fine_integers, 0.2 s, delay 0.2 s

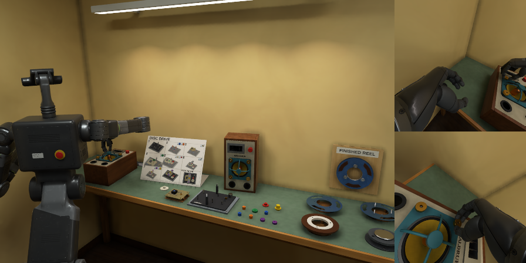R 558 -129 155, 1 -1 -100, 58 82 0, 14, tips 15 33 124, 24 62 125, 6 63 125, -10 40 61, -21 40 55. L 403 130 221, 25 -66 -71, -94 -35 0, 29, tips 15 -25 124, 24 -68 125, 6 -69 126, -10 -40 66, -21 -39 60. Base. Camera -1505 -610 836, 96 -7 -26, -8 -100 -2
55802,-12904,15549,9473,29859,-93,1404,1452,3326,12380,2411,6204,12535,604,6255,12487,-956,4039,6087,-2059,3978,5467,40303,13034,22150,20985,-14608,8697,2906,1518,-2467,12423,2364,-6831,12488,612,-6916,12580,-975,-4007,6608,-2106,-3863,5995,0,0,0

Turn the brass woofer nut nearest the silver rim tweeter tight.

55741,-12780,15546,17150,26321,20,5,1664,4211,12186,2297,5577,12340,620,5932,12350,-949,4137,5640,-2059,3978,5267,40367,13067,22111,20989,-14607,8695,2924,1524,-2407,12421,2368,-6836,12486,610,-6922,12577,-981,-4015,6552,-2082,-3857,5998,8,-5,-2
